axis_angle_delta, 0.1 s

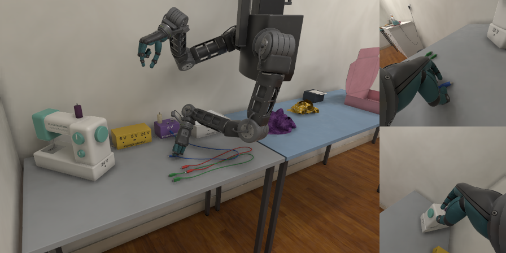R 520 146 1260, 22 13 -97, 84 48 25, 10, tips 15 29 125, 15 65 125, 6 44 75, -10 41 66. L 423 96 815, 37 -2 -93, -7 -100 -1, 12, tips 18 -28 106, 18 -66 108, 6 -43 74, -10 -40 66. Base. Camera 457 1187 1443, -9 -91 -40, -100 10 1

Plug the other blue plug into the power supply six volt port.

right position: 0.0 0.0 0.0; gripper: 1.0; thumb: 0.0 0.0 0.0; index: 0.0 0.0 0.0; middle: 0.0 0.0 0.0; ring: 0.0 0.0 0.0
left position: 0.3 0.3 -1.4; rotation: -0.67 0.12 -0.73 0.7; gripper: 1.2; thumb: 0.0 0.0 0.0; index: 0.0 0.0 0.0; middle: 0.0 0.0 0.0; ring: 0.0 0.0 0.0
base: 0.0 0.0 0.0
